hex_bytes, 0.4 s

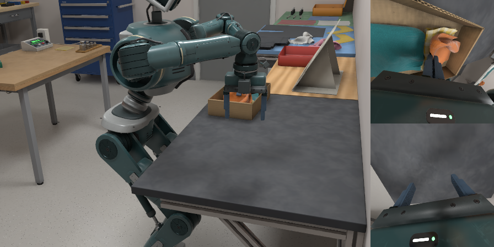R 156 426 1114, 0 100 0, 97 0 -22, 90. L 203 521 1606, -22 86 -47, -36 -52 -78, 3. Base. Camera 1358, -1 37 93, 100 4 0

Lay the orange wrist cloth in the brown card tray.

8008008008008008002E380276C8197D1808806F32800800800
